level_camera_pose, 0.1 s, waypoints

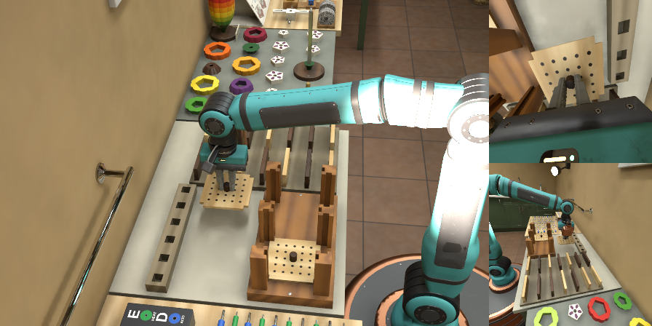R -92 1012 1058, 0 100 0, -99 0 15, 16. Camera 1928, -3 66 75, 100 5 0
R477753514500600500401500515016

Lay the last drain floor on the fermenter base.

R482736513499600500401499515000
